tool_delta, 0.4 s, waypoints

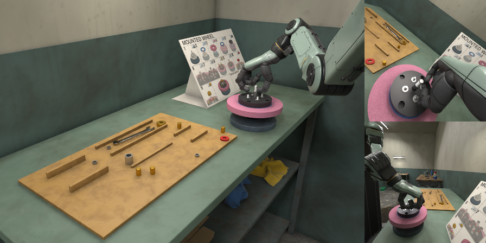R 259 387 1125, -6 100 -7, -90 -2 43, 8, tips 22 37 129, 24 75 131, 8 52 89, -13 48 79. Base. Camera 493, 0 41 91, 100 0 0

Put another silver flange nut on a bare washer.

R514502460500500499503t500498500i499503499m500500500r500500500 B500500500
